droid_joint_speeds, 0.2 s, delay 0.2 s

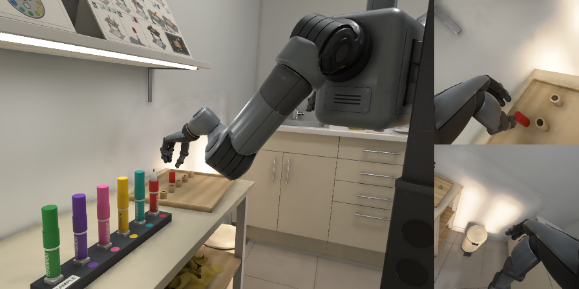R joints 48 146 -79 130 -49 22 159, 380 -424 282, 0 -1 -100, 100 -1 0, 96, tips 17 -13 122, 29 106 123, 6 107 125, -18 107 121. L joints 24 26 -40 92 -9 -67 59, 648 149 85, 21 10 -97, -96 -14 -23, 31, tips 17 -24 123, 26 -71 125, 6 -70 124, -13 -40 66. Torso joints 686. Base. Camera -230 814 358, 69 -70 -18, -71 -71 4

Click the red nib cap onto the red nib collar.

[0.01, 0.01, -0.01, 0.01, 0.00, 0.00, -0.01, 0.00, 0.000, 0.000, 0.000, 0.000, 0.000, 0.000, 0.000, 0.000, 0.000, 0.000, 0.000, 0.000, -0.07, -0.04, -0.06, -0.19, -0.12, 0.19, 0.12, 0.68, 0.000, 0.000, 0.000, 0.000, 0.000, 0.000, 0.000, 0.000, 0.000, 0.000, 0.000, 0.000, 0.000, 0.000, 0.000, 0.00]
